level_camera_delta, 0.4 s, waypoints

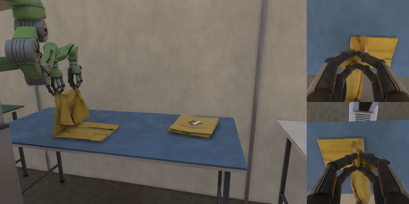R -603 258 1321, 0 100 0, -97 0 26, 1, tips 18 -7 145, 18 10 146, -18 5 147, -18 -11 147. L -551 259 1520, 0 100 0, 97 0 -26, 0, tips 18 3 147, 18 -12 146, -18 -5 148, -18 4 146. Base. Camera 548, -1 24 97, 100 2 0

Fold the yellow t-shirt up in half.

R467499502500490500499t500525484i500462475m500462472r500539474 L452499505500491501500t500473482i500538476m500541469r500464473 B511493459
